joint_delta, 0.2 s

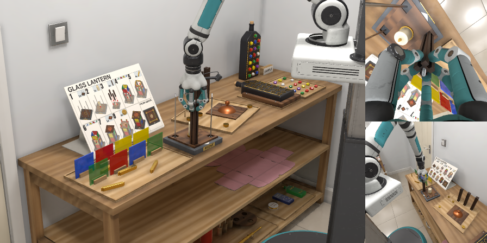R joints -6 47 110 -11 24 -43, 533 28 191, -1 -8 -100, 53 84 -7, 17, tips 0 -21 145, 17 -5 145, 6 13 144, -8 13 144, -15 -4 144. Torso joints 860. Base. Camera 101 2000 988, 22 -89 -39, -97 -24 1

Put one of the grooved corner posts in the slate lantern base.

R500507497499495501501t500499500i500499500m500501500r499499500l500500501 B500500500
